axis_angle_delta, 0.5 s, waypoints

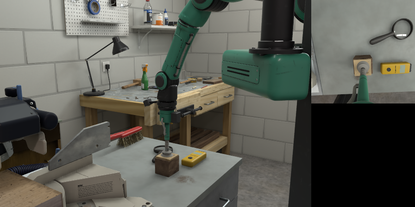R 462 267 864, 0 0 -100, 73 -69 0, 40. Camera -569 476 1272, 97 -16 -20, -16 -99 -1

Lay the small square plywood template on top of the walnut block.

position: 0.2 0.0 0.5; rotation: -0.99 -0.13 0.10 0.1
